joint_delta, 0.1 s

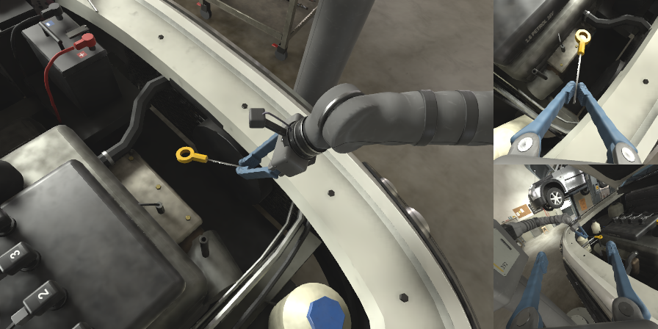R joints -4 41 32 129 -84 94 -57, 364 -245 1139, 26 96 -12, 93 -28 -22, 124. L joints 75 70 -89 108 -108 56 -29, 550 300 898, 36 -38 -85, -77 -64 -3, 2. Camera 765 539 1481, -33 -37 -87, -82 56 7

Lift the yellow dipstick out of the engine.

L499551498522591544287498
